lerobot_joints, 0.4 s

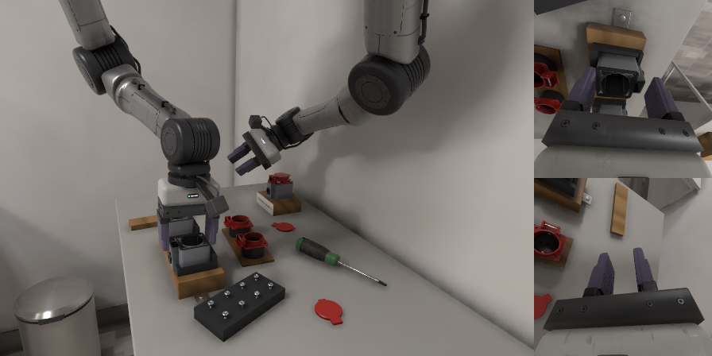R joints 32 10 -64 61 94 -66 -146, 397 58 150, -41 71 -58, 34 70 62, 30. L joints 35 13 -121 104 27 -76 -19, 104 22 92, -4 4 -100, -70 71 5, 70. Torso joints 629. Base. Camera -353 -271 372, 91 30 -30, 33 -94 4
{"right_j1.pos": 31.9, "right_j2.pos": 10.2, "right_j3.pos": -64.4, "right_j4.pos": 61.4, "right_j5.pos": 93.9, "right_j6.pos": -65.6, "right_j7.pos": -146.0, "right_grip.pos": 32, "left_j1.pos": 35.0, "left_j2.pos": 13.5, "left_j3.pos": -121.4, "left_j4.pos": 104.1, "left_j5.pos": 26.6, "left_j6.pos": -76.2, "left_j7.pos": -18.9, "left_grip.pos": 75, "t1.pos": 629.4, "forward.pos": 0.0, "left.pos": 0.0, "turn_left.pos": 0.0}

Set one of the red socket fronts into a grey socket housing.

{"right_j1.pos": 31.9, "right_j2.pos": 10.2, "right_j3.pos": -64.4, "right_j4.pos": 61.4, "right_j5.pos": 93.9, "right_j6.pos": -65.6, "right_j7.pos": -146.0, "right_grip.pos": 32, "left_j1.pos": 33.8, "left_j2.pos": 14.3, "left_j3.pos": -115.2, "left_j4.pos": 104.8, "left_j5.pos": 27.5, "left_j6.pos": -79.2, "left_j7.pos": -10.7, "left_grip.pos": 64, "t1.pos": 629.4, "forward.pos": -0.1, "left.pos": -0.2, "turn_left.pos": 0.0}
